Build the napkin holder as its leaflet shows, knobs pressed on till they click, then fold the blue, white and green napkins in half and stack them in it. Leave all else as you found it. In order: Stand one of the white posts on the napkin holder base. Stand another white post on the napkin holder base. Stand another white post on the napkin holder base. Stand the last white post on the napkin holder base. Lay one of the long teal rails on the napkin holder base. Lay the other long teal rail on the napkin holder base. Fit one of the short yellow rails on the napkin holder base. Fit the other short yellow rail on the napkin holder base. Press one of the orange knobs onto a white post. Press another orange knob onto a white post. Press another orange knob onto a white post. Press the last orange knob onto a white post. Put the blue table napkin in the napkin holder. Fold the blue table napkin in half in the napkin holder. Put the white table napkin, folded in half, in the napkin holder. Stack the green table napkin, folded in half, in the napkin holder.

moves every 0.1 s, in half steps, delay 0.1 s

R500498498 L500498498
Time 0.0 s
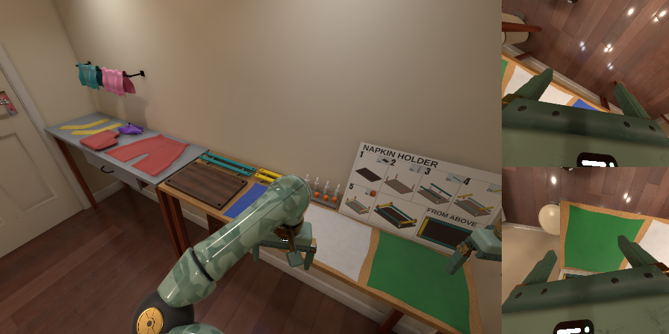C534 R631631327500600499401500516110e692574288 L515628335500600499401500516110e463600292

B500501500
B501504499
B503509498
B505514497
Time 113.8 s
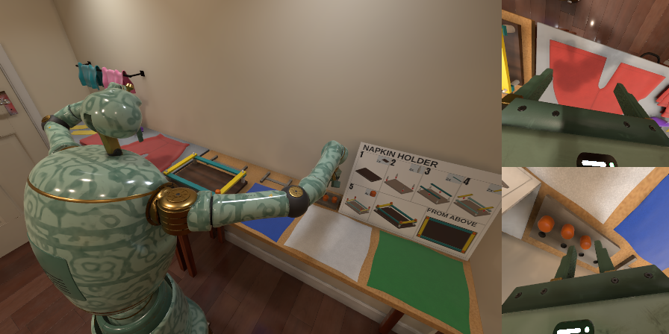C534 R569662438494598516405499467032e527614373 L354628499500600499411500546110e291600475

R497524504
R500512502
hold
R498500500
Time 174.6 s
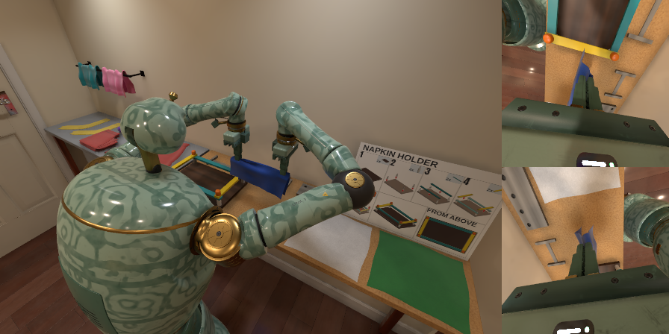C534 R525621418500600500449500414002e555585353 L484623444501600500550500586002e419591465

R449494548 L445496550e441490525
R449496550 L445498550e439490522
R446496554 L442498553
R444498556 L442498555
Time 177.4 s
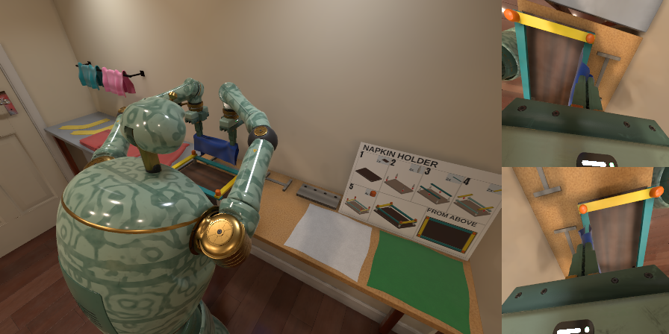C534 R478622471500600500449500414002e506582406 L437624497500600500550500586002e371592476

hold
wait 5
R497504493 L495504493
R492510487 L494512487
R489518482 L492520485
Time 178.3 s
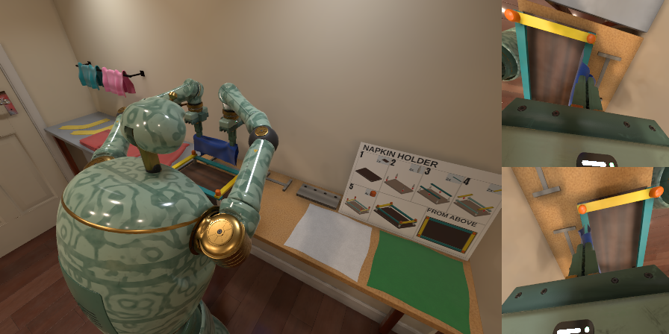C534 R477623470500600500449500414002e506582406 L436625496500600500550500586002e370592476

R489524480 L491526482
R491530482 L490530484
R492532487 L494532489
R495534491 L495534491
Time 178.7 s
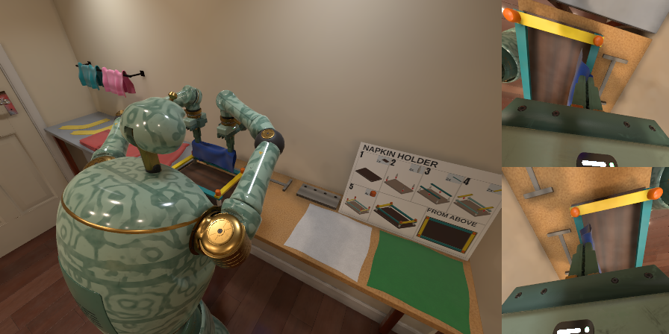C534 R475628467500600500449500414002e511584405 L435630493500600500550500586002e367596476

R497536493 L495536493
R497536491 L495534493
R496534489 L495532491
R492532485 L492530487
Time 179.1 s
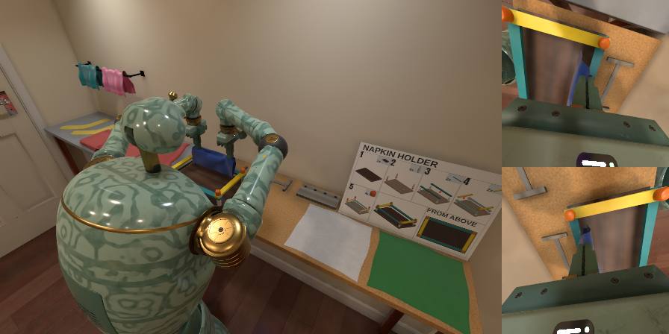C534 R474637465500600500449500414002e514589405 L434639491500600500551500586002e364601476

R489528482 L489528480
R486526477 L486524477
R484524473 L484524475
R486524473 L484524473
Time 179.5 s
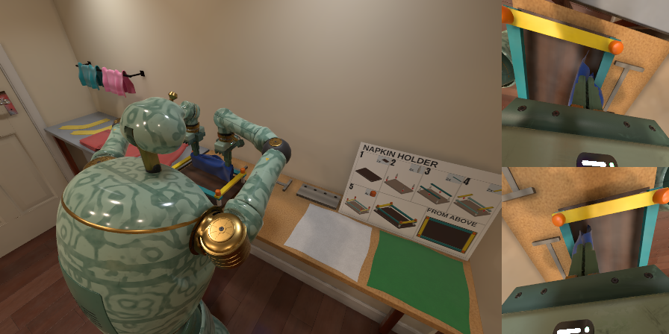C534 R472643461500600500449500414002e517592405 L432645488500600501550500586002e361604476

R486524475 L486522475
R486524475 L486522475
R484524475 L484522473
R484524473 L484520473
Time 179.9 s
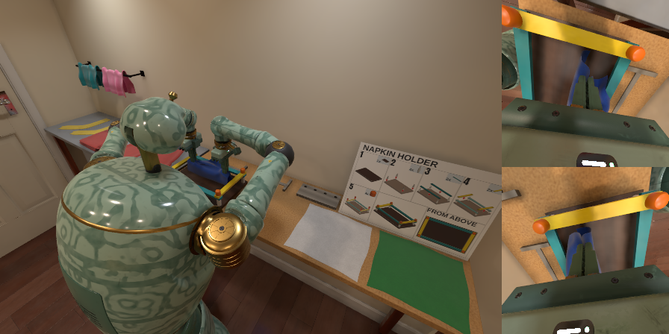C534 R468650455500600500449500414002e519594404 L428651482500600500550500586002e357607475

R486522473 L484520473
R484520473 L484520473
R484520473 L482518473
R484522473 L482518473
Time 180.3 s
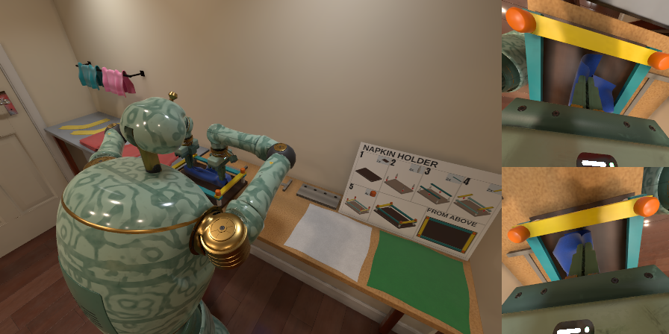C534 R465655450500600500449500414002e521596404 L425656476500600500551500586002e353610473

R484522473 L485520471
R485520471 L484518473
R484518473 L484516473
R486514477 L486514477
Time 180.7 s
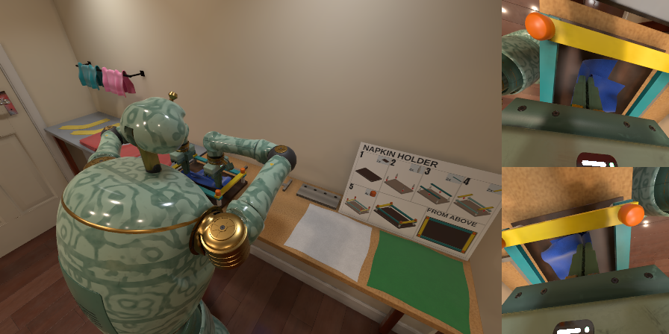C534 R462660444500600500449500414002e521598403 L421660470500600500551500586002e349611472

R489510484 L489510484
R495504491
R499500496
L500498498
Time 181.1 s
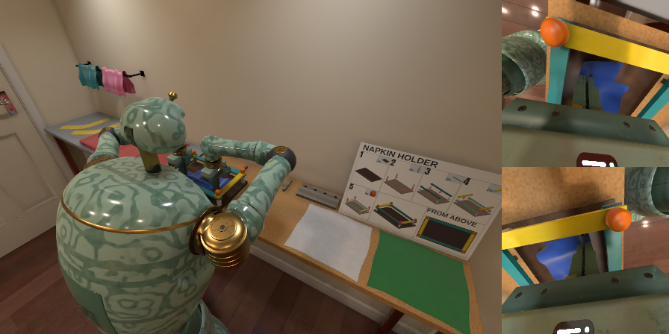C534 R460662441500600500449500414002e521599404 L419662467500600500551500586002e346612471

hold
R500500498500500500514 L498500498500500500514
R500502498500500500510 L500502500500500500510
R500506500500500500515 L500502500500500500512
hold
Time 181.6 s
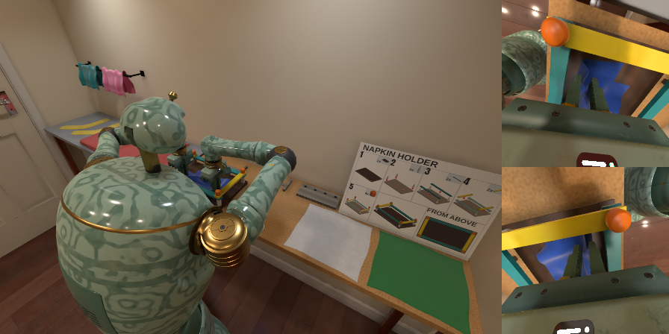C534 R460662441500600500449500414012e521599404 L419662467500600500551500586016e347613471

hold
hold
hold
R500488500 L500488500
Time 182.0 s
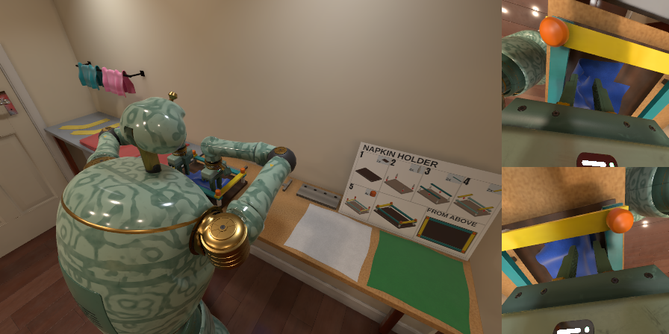C534 R460663441500600500449500414028e521599404 L419662467500600500551500586028e347613471

R500474500500500500506 L500474500500500500506
R504458503 L504460503
R507446509500500500506 L507448509500500500506
R513438520 L513438520
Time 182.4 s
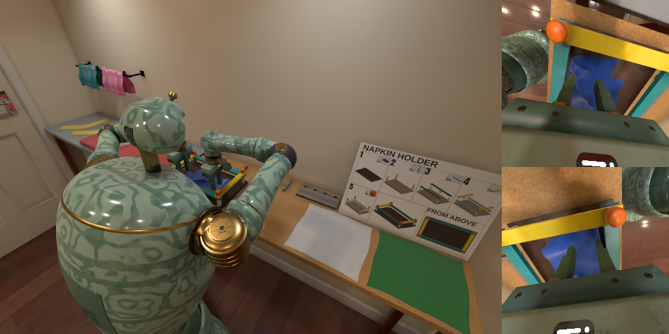C534 R460656442500600500449500414040e521596403 L420656468500600500551500586040e347610471

R517440529 L517438529
R513462520 L513462520
L505488507
R498498500
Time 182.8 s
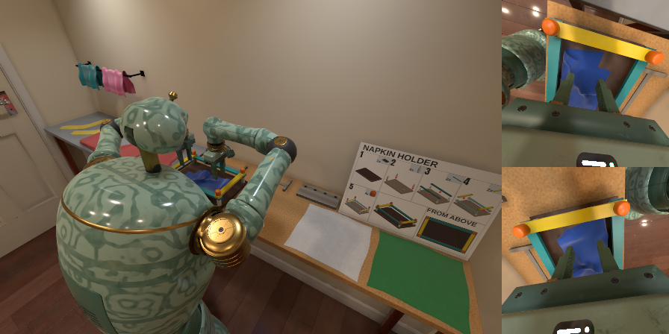C534 R463646446500600500449500414040e520589402 L423646473500600500551500586040e351604472

hold
hold
R505506507500500500497 L505506505e510510504
R509512518500500500495 L514512514500500500497e517514507
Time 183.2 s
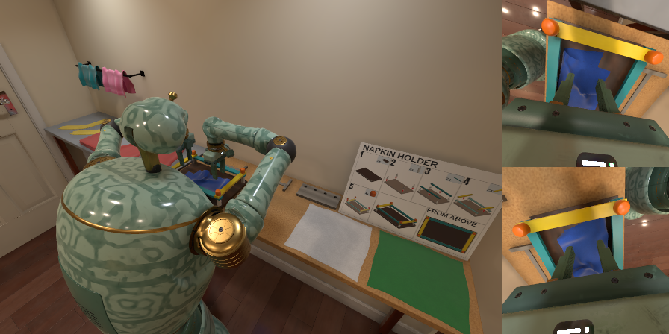C534 R463646447500600500449500414039e520589402 L423646473500600500551500586040e351604472

R513520533 L523520522e521518510
R518526539500500500496 L528524527
R519528542 L529526531
R517526541 L530524529
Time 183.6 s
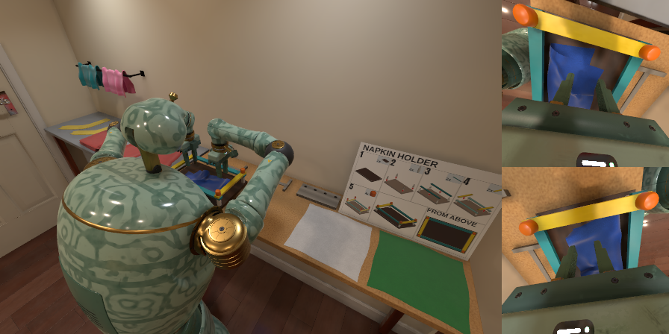C534 R467651454500600499449499414031e519594404 L428651478500600499551501586040e356608475

R514522535 L523520522
R510516524 L515514517
R504506511 L509506508
hold
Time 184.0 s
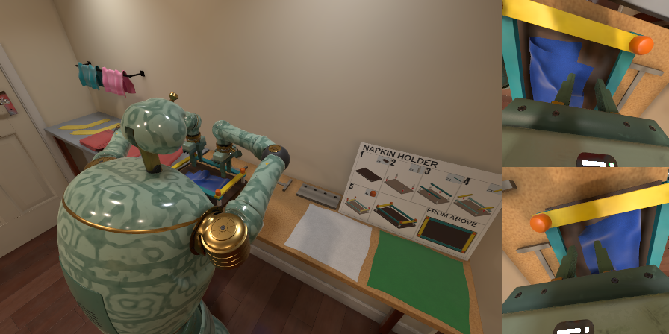C534 R469656461500600499449499414031e517599406 L433655483500600500550501586037e361611476

hold
hold
R500510500 L500510498
R500522498 L499524496
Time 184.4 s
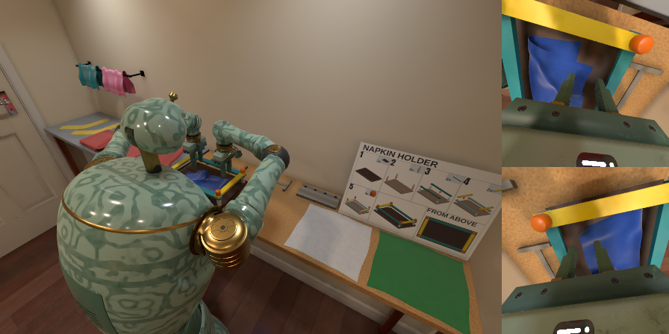C534 R469656461500600500449499414031e516599406 L433655483500600500551500586037e361611476

R500530498 L498532498
R500532500 L498534498
R500534500 L500532500
R500530498 L500530500
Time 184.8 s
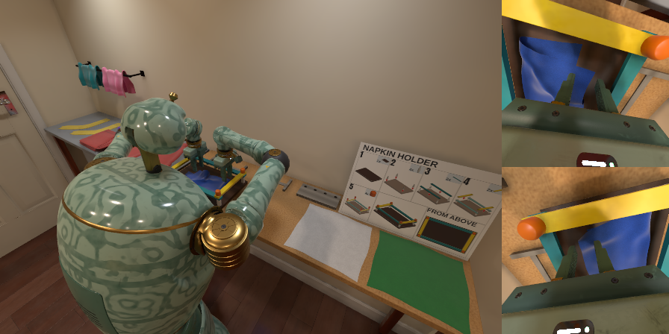C534 R469663461500600499449499414031e517603407 L433663483500600500551500586037e360615476

R500524498 L500524498
R500518500 L500516498
R500512500 L500512498
R498508498 L498508500
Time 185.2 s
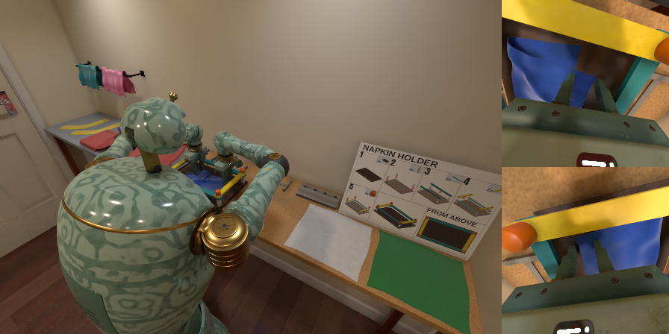C534 R470668461500600499449499414031e517607407 L433668483500600500551500586037e360618475

R500508498 L498508500
R500510500 L500510500500500500497
hold
hold
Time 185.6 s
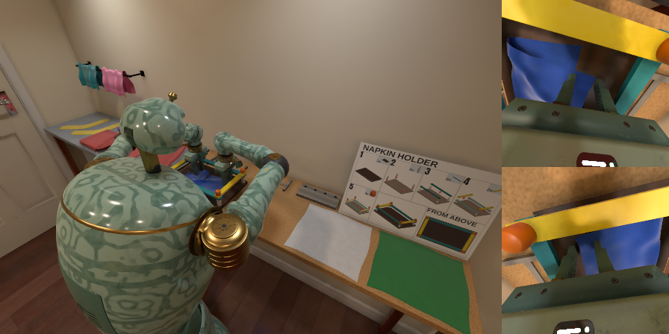C534 R469668461500600499449499414031e517607407 L433668482500600500551500586034e360619475

hold
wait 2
R498508498493500505496 L498508500493500505495
R497508495486500510492 L496506497487500508490
R499506496489500506500 L496506497489500506500
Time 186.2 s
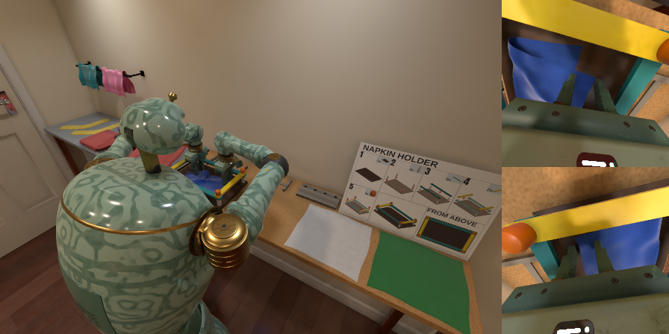C534 R469668461498600497449496414027e517608407 L433668482498600497550504586032e361618476

R499506496496500501496 L497506495495500503497
R497506495498500502500 L495506493498500502500
R495506493498500502495 L495506491498500502494
R495506491496500501500 L493506491495500503500
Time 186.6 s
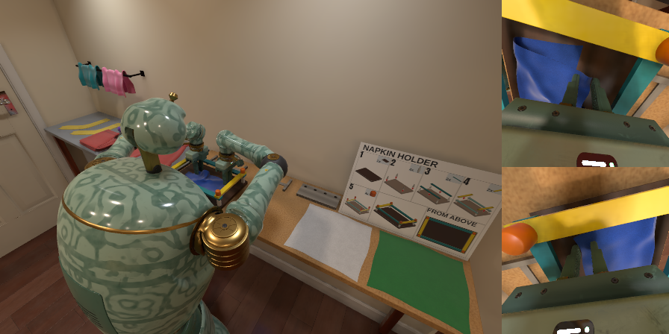C534 R469668460495600492449491414019e516608408 L433668482496600493550508586022e362618476

R495506491 L493506491
hold
hold
hold
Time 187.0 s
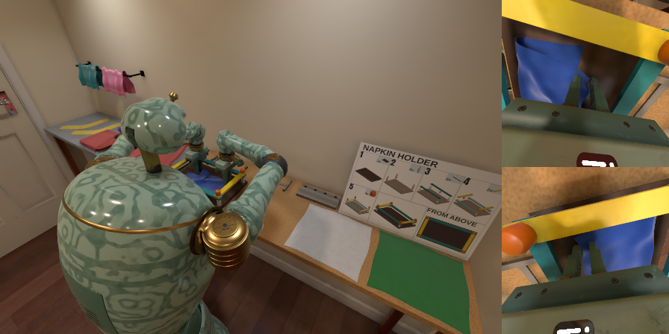C534 R469668460495600492449491414015e516608408 L432668482495600492550509586017e362618476

R493506491495500503495 L493506491496500501495
R494506489495500503492 L493506491495500503492
R494506489495500503500 L493506491
R495506491495500503497 L493506491495500503497
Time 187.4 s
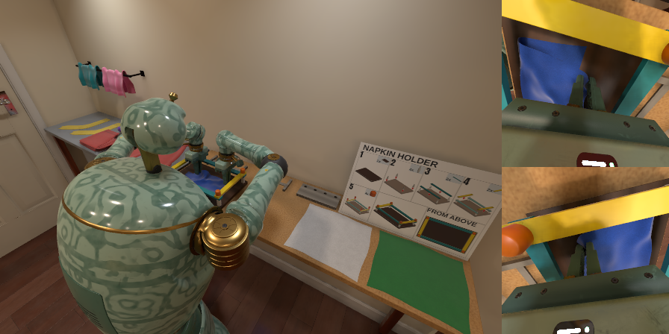C534 R469668459494599491450490414006e516608408 L432668481495599491550510586009e362618476

R494504489 L492504488
L493504491495500503495
R495504493496500501500 L495504493
L495504495
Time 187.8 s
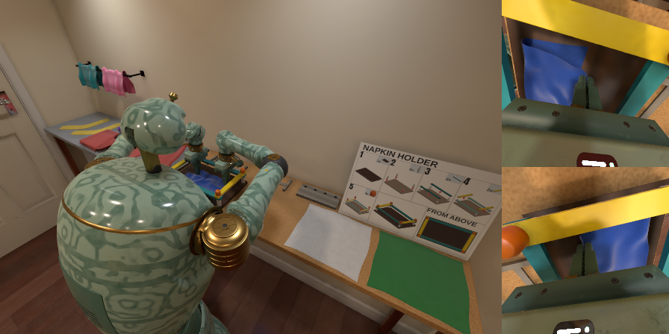C534 R468668458493599489450488414001e516608407 L431668480494599489550512586002e362617476

hold
hold
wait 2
R499498496500500500500 L496496497
R499490496502500498500 L496488499502500498500
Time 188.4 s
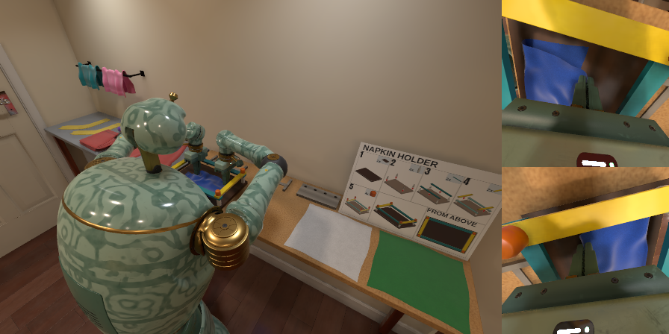C534 R468668458493599488450486415001e516608408 L431668480493599489550513585002e362617476

R500478498507500497500 L495476503507500495500
R500468500509500495500 L493468507509500495500
R500466500509500495500 L490468509509500495500
R502466500509500495500 L488470512507500495500
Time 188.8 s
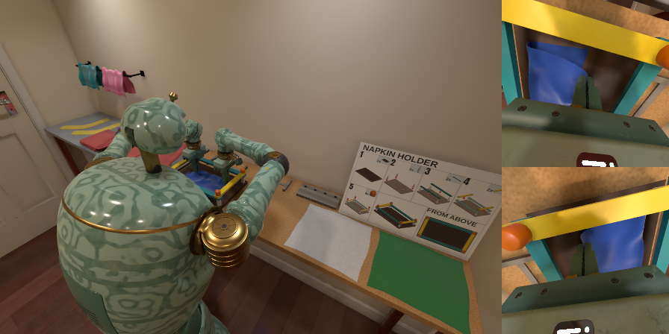C534 R468664458495600493450491414001e517605407 L430664480496600493551508586002e360615476

R502468498507500495500 L488470512507500495500
R502468498507500495500 L488468512509500497500
R502466498507500495500 L490468511507500497500
R502466498507500495500 L492468509507500497500
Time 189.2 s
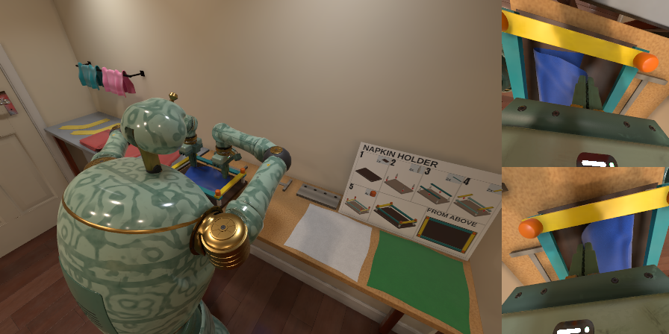C534 R468657458499600499449498414001e518599406 L427657483499600499551501586002e356612475

R500468500505500497500 L493466507507500497500
R500468500504500499500 L495466505505500497500
R502474500505500497500 L497472506505500497500
R502482498 L497482504
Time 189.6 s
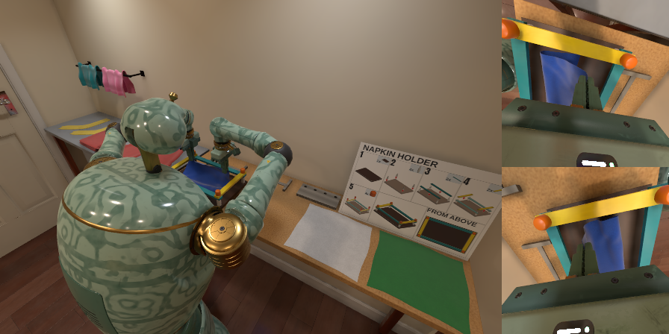C534 R468649458501600503449503414001e518594405 L426649485502600503551496586002e354608474

R500490498 L498490502
hold
hold
hold
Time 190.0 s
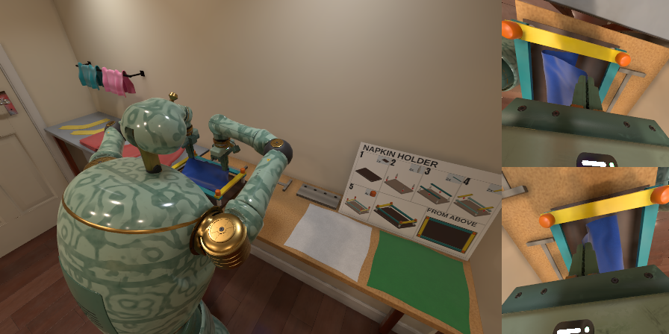C534 R469647458502600504449505414001e518592404 L426647486503600504551495586002e353607474

R500492498 L498492500502498500500
R502482498502500498500 L498482502504498499500
R502470500505500497500 L497470504504500499500
R504462501505500497500 L497462504504500499500
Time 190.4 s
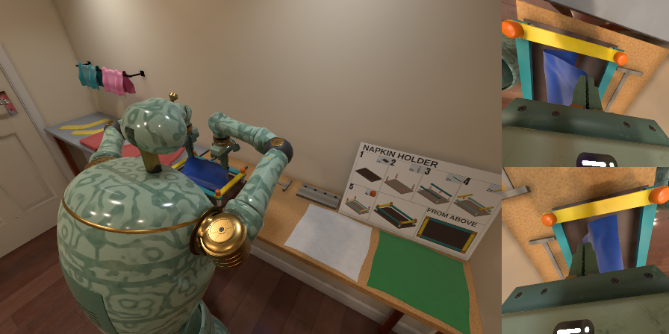C534 R469644458503600505449506414001e518591404 L426644486504600506550493586002e353606474

R504460501505500497500 L499462504506500499500
R506460501505500497500 L499462506506500499500
R506460501505500495500 L499460506507500497500
R506460503505500495500 L499460506507500497500
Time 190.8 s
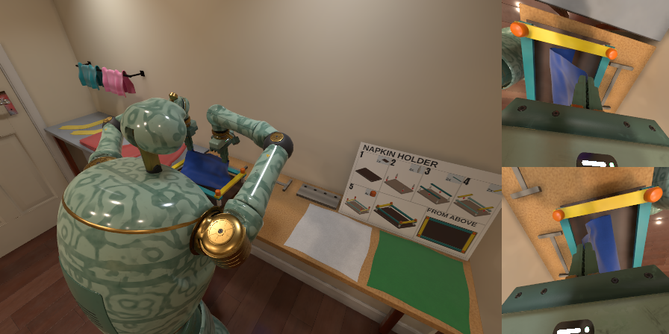C534 R470636459505599509450510414001e517586402 L426635487506599509550489586002e353602473

R504460503505500497500 L499460506506500499500
R506460503505500497500 L501460508506500499500
R508458503503502496500 L503460509506498499500
R507458505503502494500 L501460508506498499500
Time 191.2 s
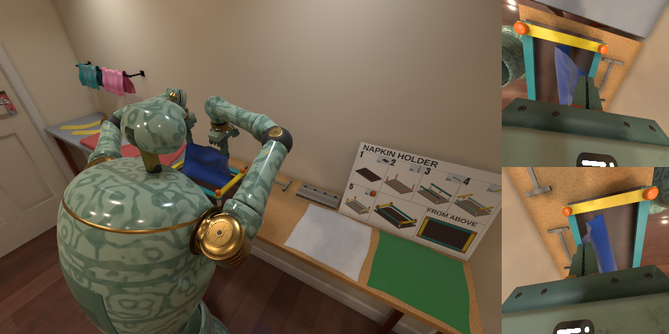C534 R470627460507599513450515415001e516581401 L427626488509599513550485585002e354598473

R507460507505500495500 L500460510506500499500
R507460507505500497500 L502460511506500499500
R511460508505500497500 L504462511506500499500
R511460508 L504462513
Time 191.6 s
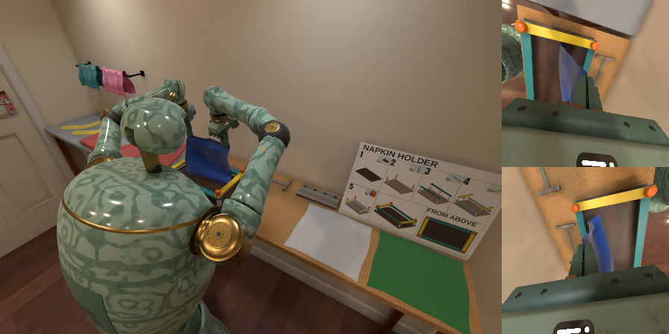C534 R471619462509598516450518415001e514576400 L428619490510598516550481585002e355593472

R511462510503500496500 L504462515
R510464512 L506464515502500500500
R509470510 L506470513
R509478508 L502480511
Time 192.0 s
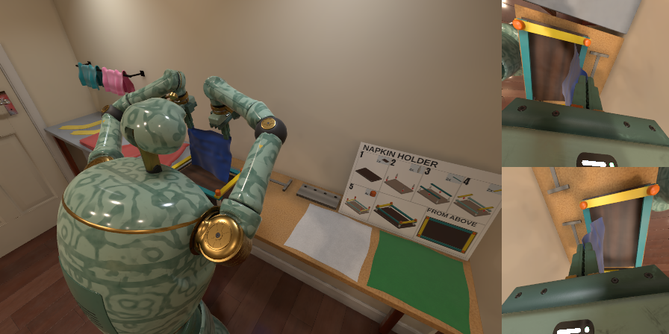C534 R473610465510598518450521416001e511572399 L430610493511598517550480584002e358588472

L499490506
hold
hold
hold
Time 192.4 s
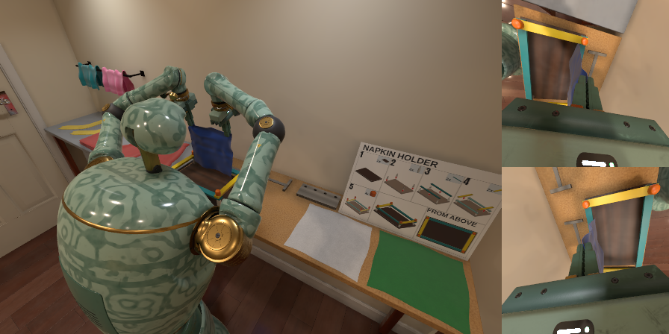C534 R473608466510598518450521416001e510571399 L430608494511598517550480584002e359587472

hold
hold
hold
hold
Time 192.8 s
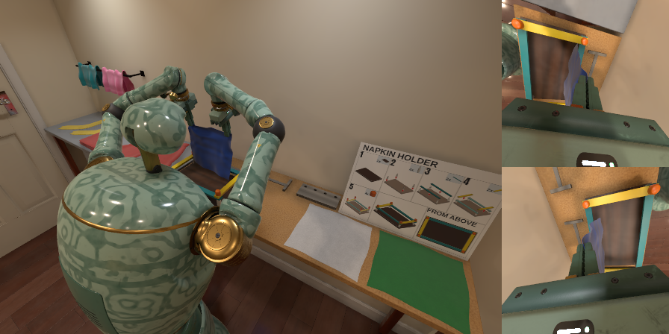C534 R473608466510598518450521416001e510571399 L430608494511598517550480584002e359587472

hold
hold
hold
hold
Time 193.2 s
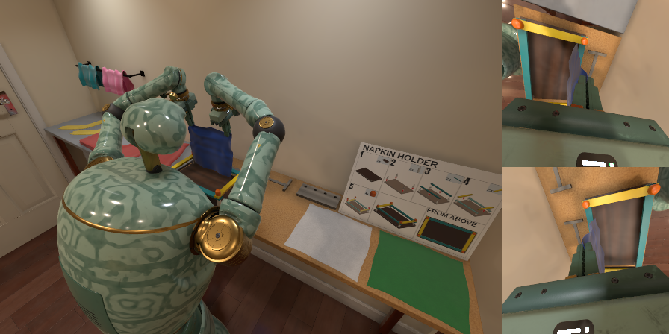C534 R473608466510598518450521416001e510571399 L430608494511598517550480584002e359587472

hold
hold
hold
hold
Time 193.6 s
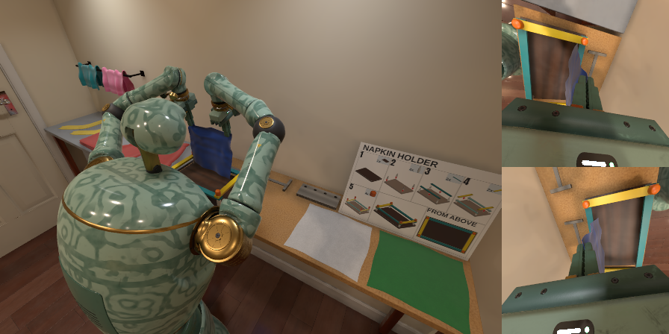C534 R473608466510598518450521416001e510571399 L430608494511598517550480584002e359587472

hold
L498502500
R504502499 L496508499
R505504497 L496512497
